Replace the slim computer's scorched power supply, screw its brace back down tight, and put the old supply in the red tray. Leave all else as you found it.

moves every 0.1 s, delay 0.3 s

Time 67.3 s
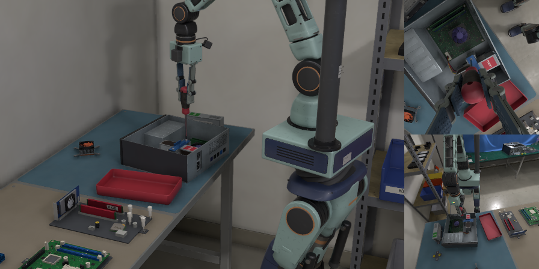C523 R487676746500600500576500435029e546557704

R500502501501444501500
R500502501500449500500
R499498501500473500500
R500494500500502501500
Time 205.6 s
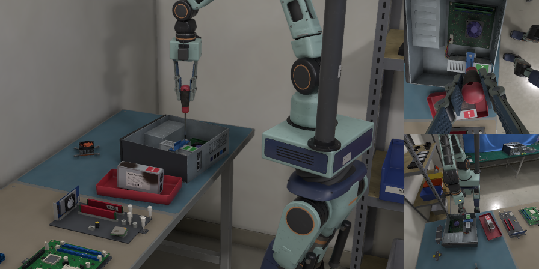C523 R487674744500600500599500484029e555557714

R501502504500502500500
R503503507500503500500
R502504505500503500500
R501505502
R500506500501501500500
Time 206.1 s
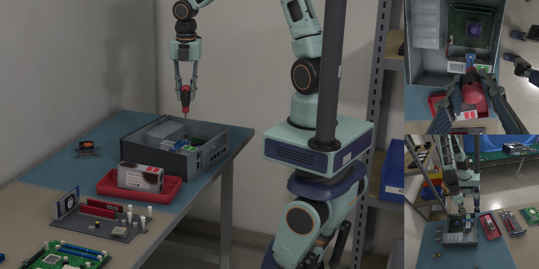C523 R487674746500600500598500482029e555557714

R500506500501505500500
R500504500500521500500
R500504500500539500500
R499504500500549499500
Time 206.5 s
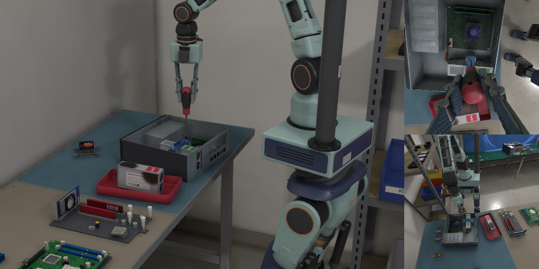C523 R488676746500600500598500479029e554558715

R499504500500554499500
R499504500500555500500
R500504500500556500500
R500504500500556500500
